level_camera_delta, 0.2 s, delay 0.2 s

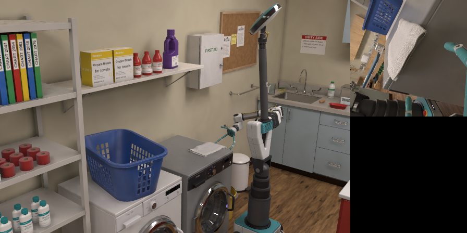R 406 1115 2908, -60 28 -75, 17 96 22, 175, tips 0 -138 177, 78 45 200, -77 45 200. Base. Camera 1971, 0 29 96, 100 -1 0

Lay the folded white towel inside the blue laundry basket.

R503513502491500507500t500501501i500500500m499500500 B500500500
